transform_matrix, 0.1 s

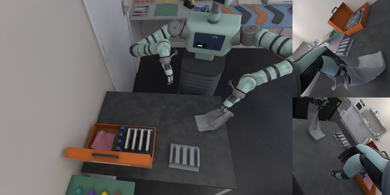R 426 -184 222, 0 0 -100, 89 46 0, 36, tips 13 15 104, 18 64 105, 3 64 105. L 523 157 151, 14 -9 -99, -86 48 -17, 0, tips 13 -29 105, 17 -40 105, 3 -36 104. Base. Camera 1122 -37 1010, -54 -25 -80, -31 95 -8
right matrix: -0.460 0.888 -0.005 0.426 0.888 0.460 -0.001 -0.184 0.001 -0.005 -1.000 0.222; gripper: 0.036; thumb: 0.013 0.015 0.104; index: 0.018 0.064 0.105; middle: 0.003 0.064 0.105
left matrix: -0.491 -0.859 0.144 0.523 -0.871 0.482 -0.092 0.157 0.010 -0.171 -0.985 0.151; gripper: 0.000; thumb: 0.013 -0.029 0.105; index: 0.017 -0.040 0.105; middle: 0.003 -0.036 0.104
base: 0.000 0.000 0.000

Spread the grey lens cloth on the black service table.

right matrix: -0.460 0.888 -0.004 0.426 0.888 0.460 -0.001 -0.184 0.001 -0.004 -1.000 0.222; middle: 0.003 0.063 0.105
left matrix: -0.397 -0.910 0.119 0.525 -0.918 0.392 -0.062 0.150 0.010 -0.133 -0.991 0.168; thumb: 0.015 -0.052 0.095; index: 0.016 -0.026 0.098; middle: 0.004 -0.030 0.101
